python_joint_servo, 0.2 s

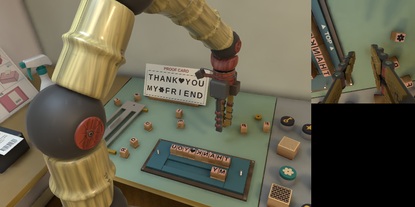R joints 34 4 30 97 -1 50 86, 456 -287 86, -2 0 -100, 87 -50 -2, 32. Torso joints 135. Base. Camera -248 -199 675, 81 14 -57, 10 -99 -11
arm.servo_j([0.590, 0.069, 0.519, 1.693, -0.010, 0.873, 1.508])
arm.gripper.move(0.032)
torso.move(0.135)
base.move(0.000, 0.000, 0.000)

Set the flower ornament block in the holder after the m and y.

arm.servo_j([0.554, 0.199, 0.487, 1.549, -0.002, 0.903, 1.618])
